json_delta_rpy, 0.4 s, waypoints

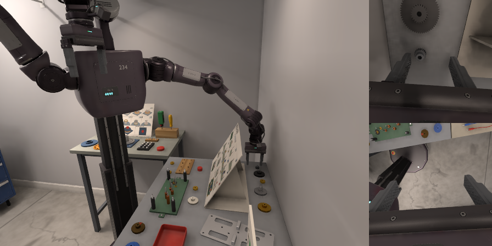R 334 -135 606, 0 0 -100, 59 -81 0, 110. L 381 644 34, -1 0 -100, -76 -65 1, 63. Base. Camera 995 -271 622, -78 55 -30, 59 80 -5

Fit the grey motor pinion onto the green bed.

{"right": {"position": {"x": 0.2, "y": 0.0, "z": 0.0}, "rotation": {"roll": 0.1, "pitch": 0.0, "yaw": 0.0}}, "left": {"position": {"x": 0.7, "y": 0.0, "z": -10.9}, "rotation": {"roll": 0.0, "pitch": -0.1, "yaw": 0.0}}, "base": {"forward": 0.1, "left": 0.0, "turn_left": 0.0}}
